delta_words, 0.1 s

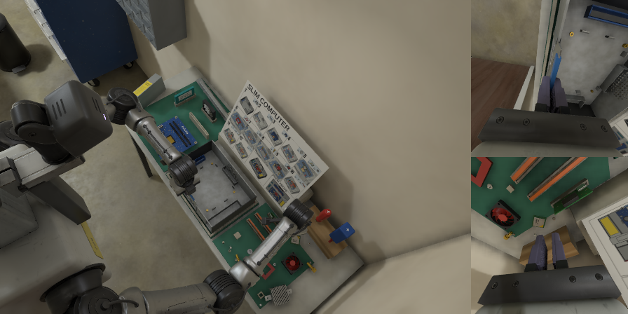R 297 1136 289, 14 99 4, -22 -1 98, 12. L -95 1137 418, 0 100 0, 80 0 60, 5. Base. Camera 1254, 7 90 44, 100 -8 0

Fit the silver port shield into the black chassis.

R right 0 L down 20 tipaway 0 close 5 B500500500
